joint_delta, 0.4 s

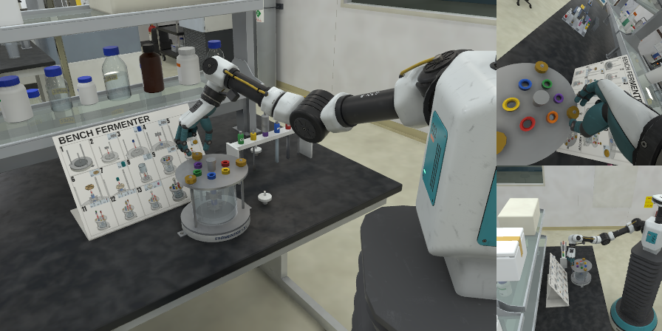R joints 54 36 51 52 -87 -53, 580 -488 203, 1 0 -100, 82 57 1, 36, tips 15 21 124, 23 72 125, 6 73 125, -10 40 66, -22 39 60. Torso joints 448. Base. Camera 216 544 710, 18 -87 -46, -98 -19 -4

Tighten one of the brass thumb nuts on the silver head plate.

R500493473494516479501t500500500i501501500m500500500r500500500l500500500 B500500500
